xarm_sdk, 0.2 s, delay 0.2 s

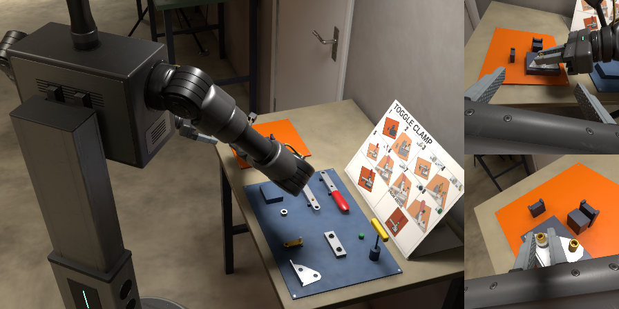R 548 -218 912, 78 21 -59, 27 -96 0, 20. L 489 -107 965, 42 -81 -41, -89 -46 0, 110. Camera -900 -823 2086, 71 33 -62, 41 -91 -2
right.set_servo_cartesian([548.1, -218.2, 911.6, 179.9, -53.6, 15.6])
right.set_gripper_position(152)
left.set_servo_cartesian([488.7, -107.2, 965.0, 179.8, -66.0, -62.2])
left.set_gripper_position(850)

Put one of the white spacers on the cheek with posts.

right.set_servo_cartesian([547.5, -218.1, 911.8, 180.0, -53.5, 15.5])
right.set_gripper_position(242)
left.set_servo_cartesian([488.7, -107.3, 965.0, 179.8, -66.0, -62.2])
